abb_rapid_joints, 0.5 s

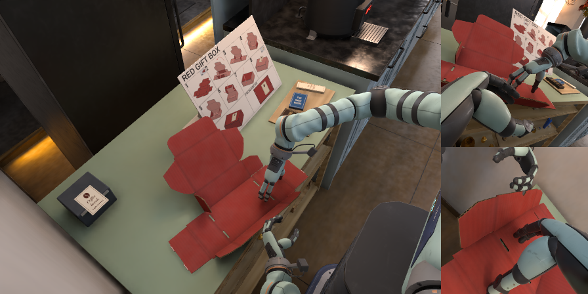R joints 54 39 -54 97 99 -72 -15, 453 -50 22, 0 0 -100, 1 100 0, 80, tips 13 -7 104, 18 86 105, 3 86 105. L joints -6 22 -15 124 83 -51 38, 349 54 64, -10 -94 -33, -99 11 -1, 40, tips 13 -13 105, 18 -66 105, 3 -66 105. Torso joints 221. Base. Camera 237 407 853, 42 -47 -78, -80 -60 -7
T_ROB_R: MoveAbsJ [54.3,39.4,-53.6,96.8,99.0,-71.9,-15.2], vmax, fine, tool0;
T_ROB_R: g_MoveTo 79.8;
T_ROB_R: Set_thumb [12.8,-6.9,104.2];
T_ROB_R: Set_index [18.2,85.5,105.2];
T_ROB_R: Set_middle [3.2,85.6,105.4];
T_ROB_L: MoveAbsJ [-6.4,21.7,-15.2,124.0,82.8,-51.0,38.2], vmax, fine, tool0;
T_ROB_L: g_MoveTo 40.1;
T_ROB_L: Set_thumb [12.9,-13.0,104.6];
T_ROB_L: Set_index [17.6,-65.8,105.3];
T_ROB_L: Set_middle [3.3,-65.7,105.2];
Set_torso [220.5];
Set_base [0.0,0.0,0.0];

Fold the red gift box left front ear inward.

T_ROB_R: MoveAbsJ [54.4,39.4,-53.7,96.8,98.9,-71.9,-15.1], vmax, fine, tool0;
T_ROB_R: g_MoveTo 80.1;
T_ROB_R: Set_index [17.3,84.8,105.3];
T_ROB_R: Set_middle [3.2,85.5,105.4];
T_ROB_L: MoveAbsJ [-6.5,21.8,-15.1,123.9,83.1,-50.9,37.9], vmax, fine, tool0;
T_ROB_L: g_MoveTo 39.8;
T_ROB_L: Set_thumb [13.0,-13.1,104.6];
T_ROB_L: Set_index [17.6,-65.7,105.3];
T_ROB_L: Set_middle [3.3,-66.2,105.2];
Set_base [0.1,0.8,0.0];
